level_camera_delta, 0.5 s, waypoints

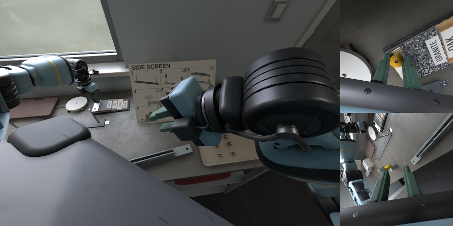R -21 226 172, -66 67 35, 59 74 -32, 26. L -435 507 547, 0 100 1, 85 0 -53, 24. Base. Head 29 49. Camera 554, 0 75 66, 100 0 0

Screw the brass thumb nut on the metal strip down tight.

L500501500500567500489 B500500500
